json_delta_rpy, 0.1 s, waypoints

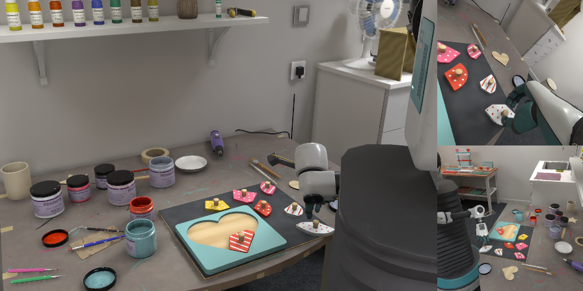R 202 -416 71, 0 0 -100, -25 -97 0, 24, tips 15 27 125, 23 67 125, 6 67 125, -10 40 66, -22 39 59. Base. Camera 179 563 675, 26 -88 -40, -96 -28 -1

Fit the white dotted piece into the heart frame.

{"arm": {"position": {"x": -13.4, "y": -3.9, "z": -6.0}, "rotation": {"roll": 0.0, "pitch": 0.0, "yaw": 0.2}, "thumb": {"thumb_x": 0.0, "thumb_y": -0.5, "thumb_z": 0.0}, "index": {"index_x": 0.0, "index_y": 0.3, "index_z": 0.0}, "middle": {"middle_x": 0.0, "middle_y": 0.9, "middle_z": 0.0}, "ring": {"ring_x": 0.0, "ring_y": -0.1, "ring_z": 0.0}, "little": {"little_x": 0.1, "little_y": 0.0, "little_z": 0.1}}, "base": {"forward": 0.1, "left": -0.1, "turn_left": 0.0}}
